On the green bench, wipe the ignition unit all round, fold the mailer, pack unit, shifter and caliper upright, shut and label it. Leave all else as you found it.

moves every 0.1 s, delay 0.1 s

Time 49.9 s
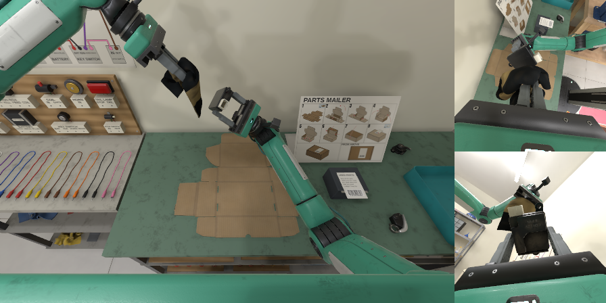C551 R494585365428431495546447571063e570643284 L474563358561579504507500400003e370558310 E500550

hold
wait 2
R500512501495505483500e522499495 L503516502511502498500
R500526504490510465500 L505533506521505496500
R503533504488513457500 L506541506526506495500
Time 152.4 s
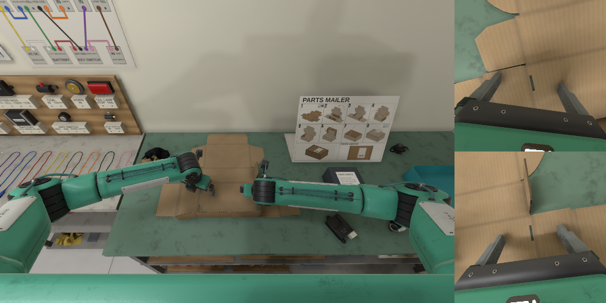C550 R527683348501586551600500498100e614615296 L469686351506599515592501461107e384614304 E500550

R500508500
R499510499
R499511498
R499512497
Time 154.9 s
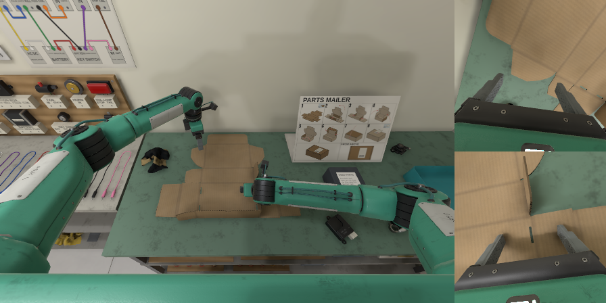C550 R528685348501587550600500498100e614615294 L466662399501600496531496405099e412593326 E500550

hold
R500517496
L500501500
L500502500
hold
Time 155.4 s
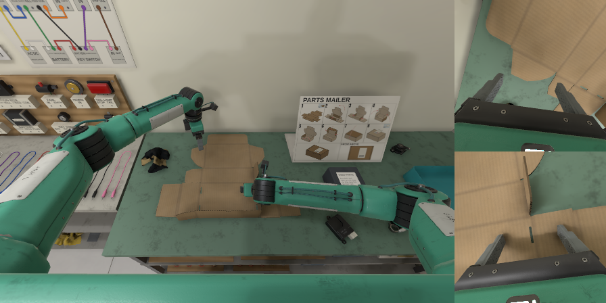C550 R528685348501587550600500498100e614615295 L466662399501600497531496405099e412593326 E500550

hold
hold
hold
L500500500
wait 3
L505517505
L510533510
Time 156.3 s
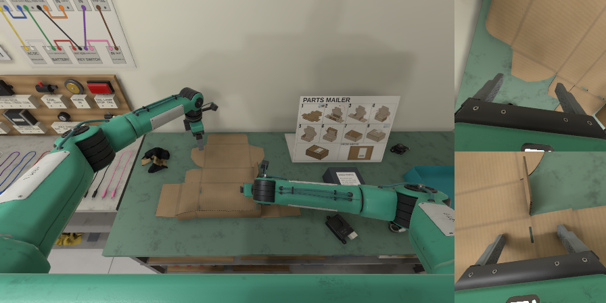C550 R528685348501587550600500498100e614615295 L466663400501600497531497405099e415594327 E500550

L511541510
R500517496 L508537509
L504533505
L501527502
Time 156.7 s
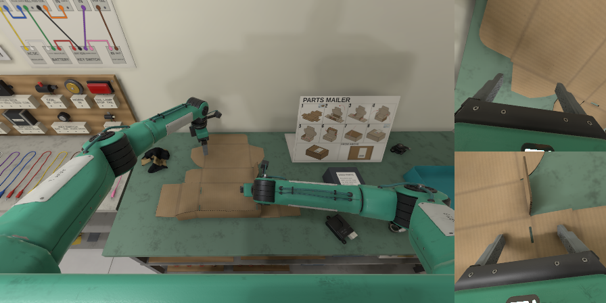C550 R527685348501587550600500498100e614615295 L471679404501600496531496405099e430600326 E500550

L499516500
L500506499
hold
hold
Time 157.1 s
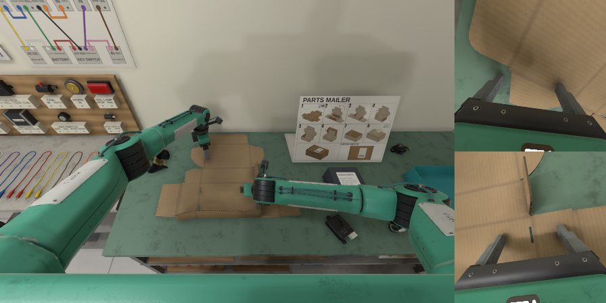C550 R528685348501587550600500498100e614615295 L471685404501600497531496405099e433601325 E500550

hold
hold
L499499500
hold
L499499500
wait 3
L499502499
L499504499
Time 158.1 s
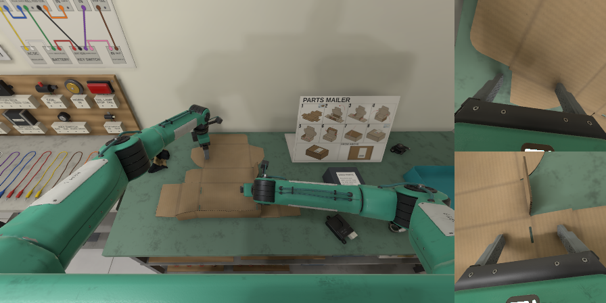C550 R528685348501587550600500498100e614615295 L470685404501600497531497405099e433601326 E500550

L500505499
L500505500
hold
L500503499
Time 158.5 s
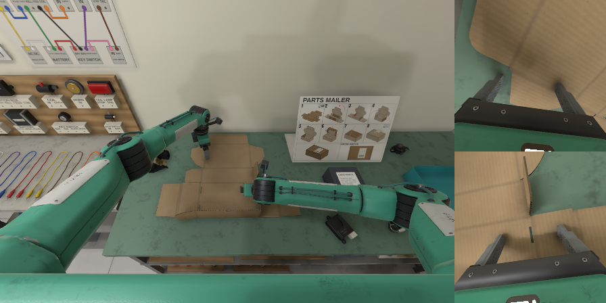C550 R528685349501587550600500498100e614615295 L470686405500600498531498405098e434602326 E500550

L500502497
L501501494
L502501492
L503501491
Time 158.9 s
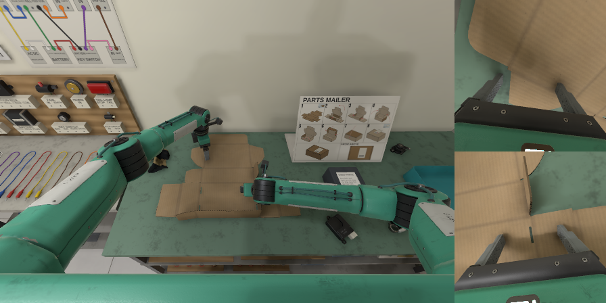C550 R528685348501587550600500498100e614615295 L471686403500600498531498405100e431602325 E500550

L503501491
L502501491
L501501494
hold
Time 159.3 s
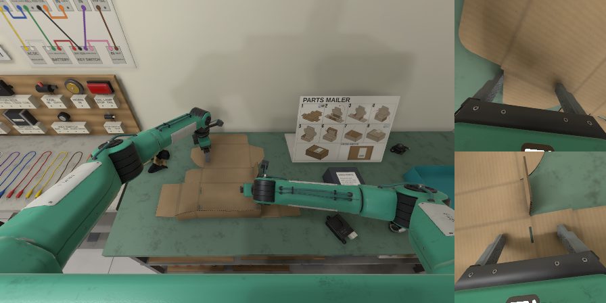C550 R528685348501587550600500498100e614615295 L472686401501600498531498405100e428603324 E500550

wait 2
L501502497
L501502496
hold
L501502495
hold
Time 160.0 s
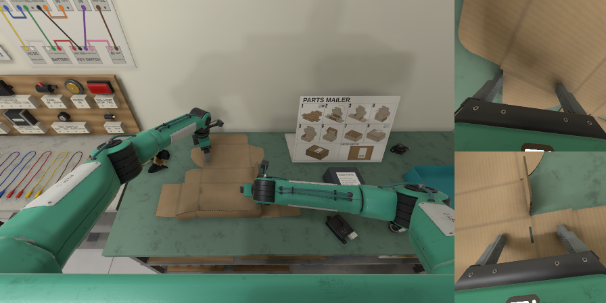C550 R528685348501587550600500498100e614615294 L472686400501600498531498405101e427603324 E500550

hold
L501501496
L501500496
L501496496
L501491495
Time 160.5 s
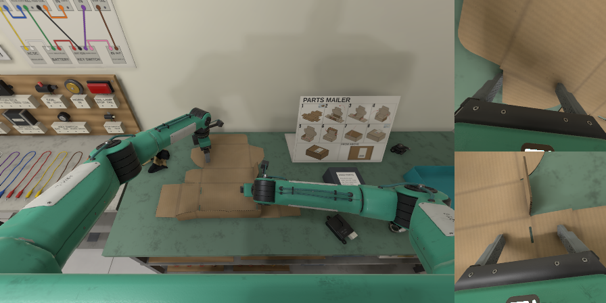C550 R528685348501587550600500498100e614615294 L472685400501600498531498405101e427603324 E500550

L501485495
L502482494
L502478492499502500500
L502475489
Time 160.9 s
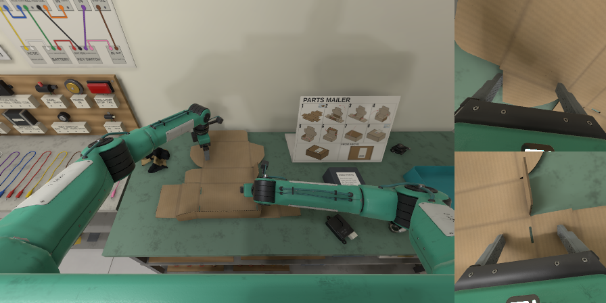C550 R528685348500587550600500499100e614615294 L471678399500600498531498405101e421601325 E500550

L502472485498504499500
L501472483497505499500
L500478487497504499500
L499486495498504499500
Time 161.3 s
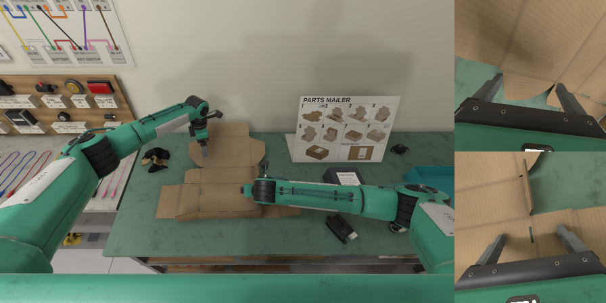C550 R528685348500587550600500499100e614615294 L471666395500600498527498404101e413597325 E500550

L498501508498502499500
L498514519498499500500
L500530521499496500500
L502540517500495500500
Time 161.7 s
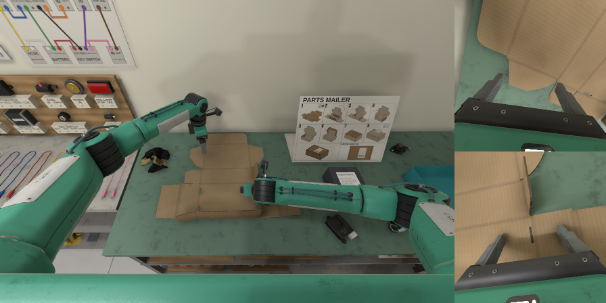C550 R527685348500587550600500499100e614615295 L470672401501600496528496404099e421598326 E500550

L502540508
L502531501
L502518495501499500500
L503507492e496503499
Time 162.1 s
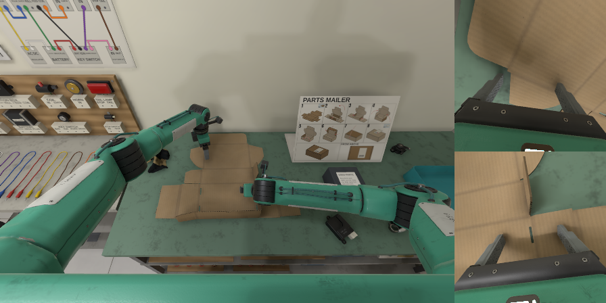C550 R527685348500587550600500499100e614615295 L471685402501600496531496405099e431603325 E500550

L502502492500500500500e494500500
L501500493
L501497495
L501493497
